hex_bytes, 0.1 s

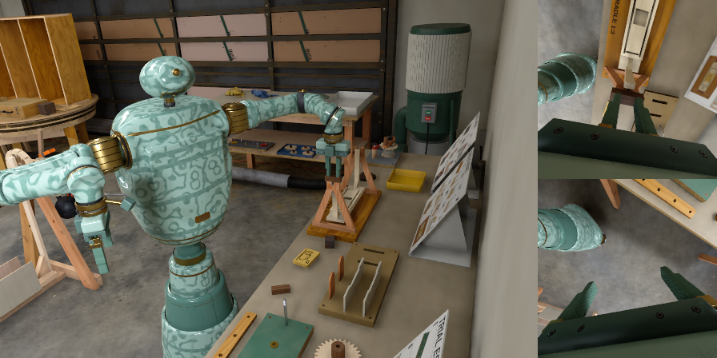R -438 566 876, 1 100 -1, 25 -1 -97, 110. L 189 617 1400, 0 100 0, 90 0 -44, 24. Base. Camera 872, -3 41 91, 100 7 0

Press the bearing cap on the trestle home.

800800800800800800000800800800800800800C87800800800
